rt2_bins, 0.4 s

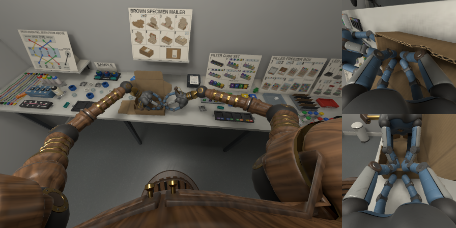R 669 -52 73, 15 85 -51, 63 -48 -61, 30, tips 0 -23 179, 23 1 179, -1 27 180, -24 1 179. L 685 3 39, -12 -72 -69, -62 60 -51, 18, tips 0 17 179, 21 -1 181, 2 -21 181, -17 0 179. Base. Head -8 56. Camera 106 -10 762, 56 -8 -83, -14 -99 0

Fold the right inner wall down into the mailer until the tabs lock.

0 128 131 135 159 122 125 242 128 126 129 128 128 128 130 126 126 128 127 128 126 118 124 128 128 125 227 128 128 128 125 128 127 127 130 127 128 128 128 128 128 128 128 128
